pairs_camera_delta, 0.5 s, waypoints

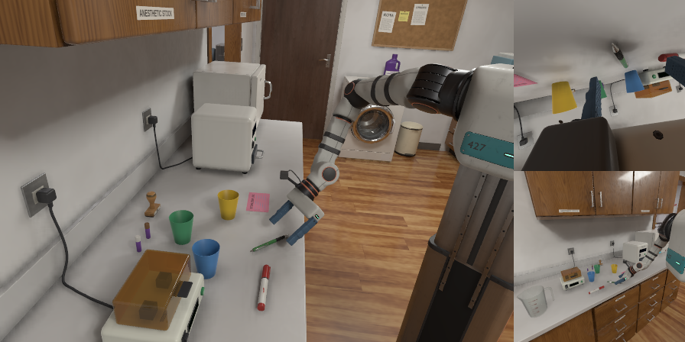R 55 148 991, -73 68 -2, 40 41 -82, 96. Camera 600, 5 -90 -43

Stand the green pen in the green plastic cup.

position x=+10 y=+30 z=-9 rotation rx=+0.4 ry=-5.6 rz=-2.6 grip=-63
